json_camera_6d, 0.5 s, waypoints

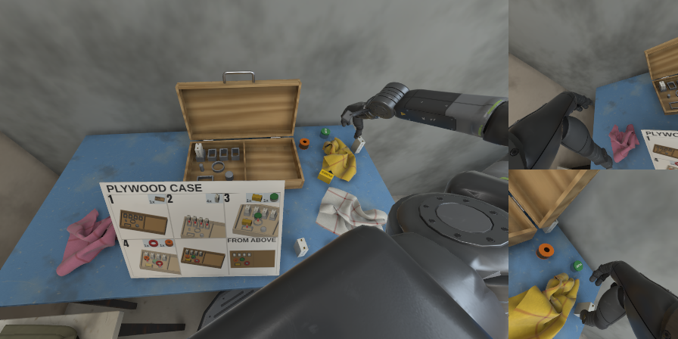R 362 -150 752, 22 55 81, -23 -78 59, 56, tips 15 11 124, 24 82 125, 6 82 125, -10 40 66, -22 39 60. L -399 -88 253, 0 61 79, 50 69 -53, 96, tips 15 12 123, 21 -106 124, 4 -106 125, -13 -107 122, -28 -104 102. Base. Head -30 52. Camera 647, 0 -61 -79
{"right": {"position": [0.362, -0.150, 0.752], "rotation": [-0.950, 0.310, 0.043, -0.226, -0.775, 0.590], "gripper": 0.056, "thumb": [0.015, 0.011, 0.124], "index": [0.024, 0.082, 0.125], "middle": [0.006, 0.082, 0.125], "ring": [-0.010, 0.040, 0.066], "little": [-0.022, 0.039, 0.060]}, "left": {"position": [-0.399, -0.088, 0.253], "rotation": [0.866, -0.396, 0.305, 0.500, 0.688, -0.525], "gripper": 0.096, "thumb": [0.015, 0.012, 0.123], "index": [0.021, -0.106, 0.124], "middle": [0.004, -0.106, 0.125], "ring": [-0.013, -0.107, 0.122], "little": [-0.028, -0.104, 0.102]}, "base": [0.000, 0.000, 0.000], "head": [-0.524, 0.907]}

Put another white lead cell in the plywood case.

{"right": {"position": [0.435, -0.150, 0.790], "rotation": [-0.919, 0.384, 0.090, -0.264, -0.769, 0.583], "gripper": 0.056, "thumb": [0.015, 0.011, 0.124], "index": [0.024, 0.083, 0.125], "middle": [0.006, 0.082, 0.125], "ring": [-0.010, 0.040, 0.066], "little": [-0.021, 0.039, 0.059]}, "left": {"position": [-0.400, -0.088, 0.254], "rotation": [0.866, -0.397, 0.305, 0.500, 0.687, -0.526], "gripper": 0.096, "thumb": [0.015, 0.012, 0.123], "index": [0.021, -0.106, 0.124], "middle": [0.004, -0.106, 0.125], "ring": [-0.013, -0.107, 0.122], "little": [-0.028, -0.104, 0.102]}, "base": [0.000, 0.000, 0.000], "head": [-0.523, 0.907]}
